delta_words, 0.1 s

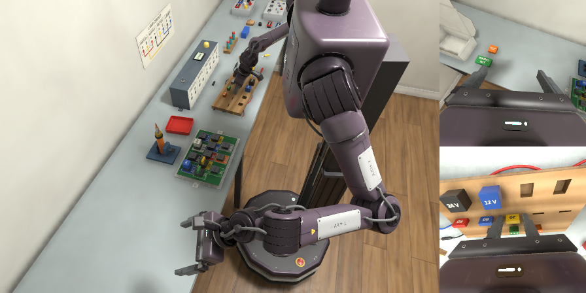R 64 1014 1227, -27 96 12, -40 0 -92, 43. L -111 728 274, -75 66 2, 3 0 100, 110. Base. Camera 1051, -2 77 64, 100 3 0

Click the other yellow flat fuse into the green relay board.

R right 0 tipaway 0 close 26 L right 0 tipaway 0 B500500500
